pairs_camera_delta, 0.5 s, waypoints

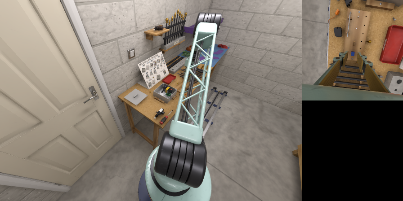R 422 -254 1275, 0 68 73, -78 -46 43, 40. Base. Head -51 47. Camera 1652, 0 -68 -73

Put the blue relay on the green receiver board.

position x=-1 y=+14 z=+15 rotation rx=-0.2 ry=+0.3 rz=+0.4 grip=-9 | base forward=+0 left=+0 turn_left=+0.0
